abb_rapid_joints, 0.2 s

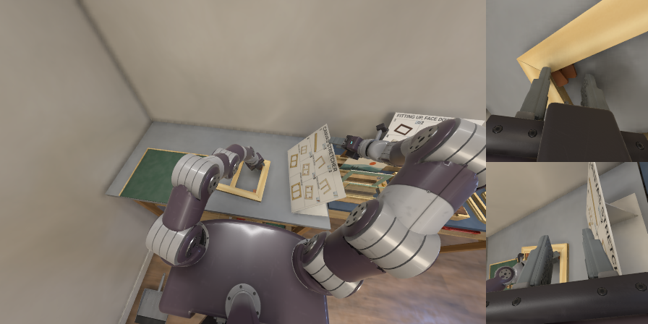R joints 35 16 29 96 -99 -46 -89, 526 -317 347, 68 39 -62, 4 -87 -50, 40. L joints -16 56 64 20 38 23 -157, 561 -10 29, 28 -32 -90, -58 69 -43, 42. Torso joints 873. Base. Camera 14 9 877, 55 9 -83, 15 -99 0
T_ROB_R: MoveAbsJ [34.5,15.8,29.4,96.3,-99.0,-45.8,-89.5], vmax, fine, tool0;
T_ROB_R: g_MoveTo 39.8;
T_ROB_L: MoveAbsJ [-16.0,56.0,63.6,20.4,37.8,22.6,-156.9], vmax, fine, tool0;
T_ROB_L: g_MoveTo 42.2;
Set_torso [873.3];
Set_base [0.0,0.0,0.0];

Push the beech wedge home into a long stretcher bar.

T_ROB_R: MoveAbsJ [34.5,15.9,29.4,96.2,-99.0,-45.8,-89.5], vmax, fine, tool0;
T_ROB_L: MoveAbsJ [-15.7,54.7,64.7,20.7,38.1,22.6,-157.3], vmax, fine, tool0;
Set_base [-0.1,0.0,0.0];
